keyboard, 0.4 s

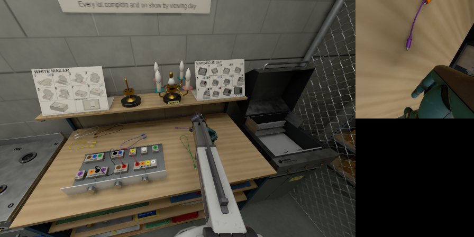R 254 718 611, 32 48 -82, 61 55 57, 7, tips 15 29 122, 15 66 123, 6 36 86, -9 32 78, -18 32 70. Base. Camera 825, 0 61 79, 100 0 0

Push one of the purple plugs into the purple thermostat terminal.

> a9 f29 w66 i13 e11 l21
